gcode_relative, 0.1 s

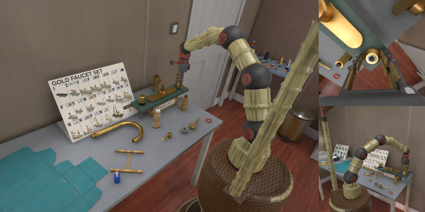R 688 -236 127, 0 0 -100, 77 -64 0, 55. Base. Camera -115 773 818, 57 -59 -57, -67 -74 9

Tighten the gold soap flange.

G91 G1 X-0.2 Y-0.3 Z0.3 A0.0 B0.0 C0.0 S69.8
